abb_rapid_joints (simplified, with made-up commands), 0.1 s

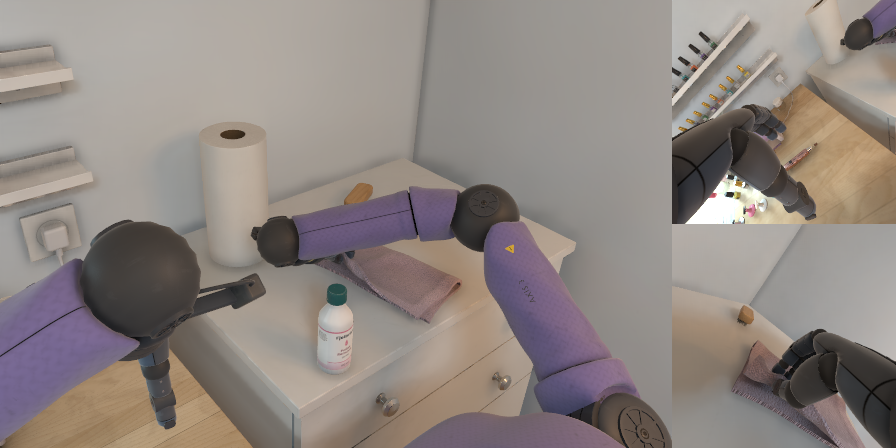R joints 146 21 -125 83 72 -114 131, 709 -308 33, 13 -42 -90, 7 -90 44, 1, tips 17 33 105, 26 50 106, 7 50 106. L joints 154 36 -62 115 105 -115 83, 457 150 224, 0 -1 -100, -100 0 0, 83, tips 17 11 104, 26 -92 107, 7 -92 107. Torso joints 37. Camera 54 277 628, 64 -56 -52, -64 -77 4
T_ROB_R: MoveAbsJ [145.5,20.7,-124.7,82.9,72.5,-113.9,131.2], v10, fine, tool0;
T_ROB_R: g_MoveTo 1.0;
T_ROB_R: Set_thumb [16.5,33.2,104.7];
T_ROB_R: Set_index [26.3,49.8,106.3];
T_ROB_R: Set_middle [7.2,49.8,106.3];
T_ROB_L: MoveAbsJ [154.2,36.3,-61.7,115.1,104.5,-115.4,82.7], v10, fine, tool0;
T_ROB_L: g_MoveTo 82.6;
T_ROB_L: Set_thumb [16.8,10.8,104.2];
T_ROB_L: Set_index [26.3,-91.8,106.5];
T_ROB_L: Set_middle [7.2,-91.8,106.5];
Set_torso [37.5];

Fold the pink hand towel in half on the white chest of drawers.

T_ROB_R: MoveAbsJ [145.6,20.7,-124.7,82.9,72.5,-113.9,131.3], v10, fine, tool0;
T_ROB_R: g_MoveTo 21.4;
T_ROB_R: Set_thumb [16.5,18.2,105.7];
T_ROB_R: Set_index [26.3,62.4,106.4];
T_ROB_R: Set_middle [7.2,63.4,106.4];
